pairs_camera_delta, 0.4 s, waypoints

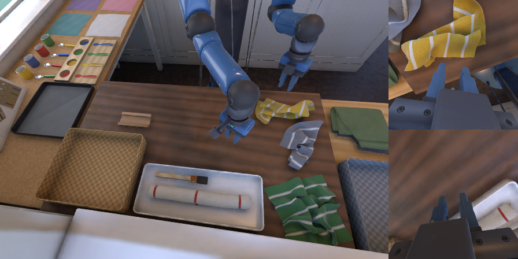R 133 25 661, 6 49 87, 76 55 -36, 24. L 370 -178 765, 6 61 79, -71 -53 46, 28. Base. Camera 1540, -6 -49 -87

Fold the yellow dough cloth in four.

R: position x=+43 y=-19 z=+17 rotation rx=-1.2 ry=-10.9 rz=-19.9 | L: position x=-39 y=+18 z=+64 rotation rx=+7.4 ry=-6.7 rz=-10.6 | base forward=+0 left=+0 turn_left=+0.0
